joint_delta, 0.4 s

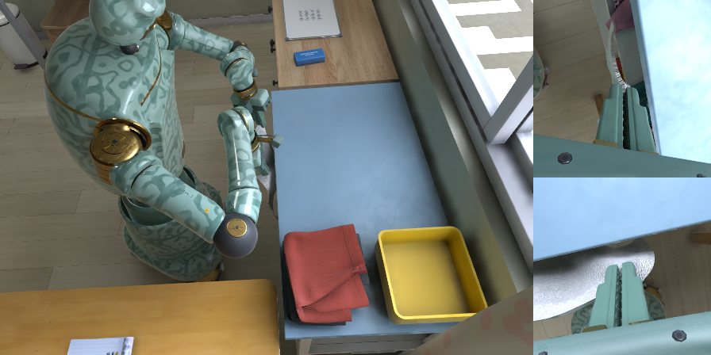R joints 91 39 -86 136 103 -120 -45, 423 -130 826, 28 -2 -96, 0 -100 2, 3. L joints 62 21 -59 132 112 -153 31, 417 53 826, 26 -14 -96, 85 -43 29, 2. Torso joints 195. Base. Camera 466 -729 1695, -4 55 -83, 100 -3 -6

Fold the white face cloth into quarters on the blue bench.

R562498524489598497495497 L647525447481575601507498 B500500500
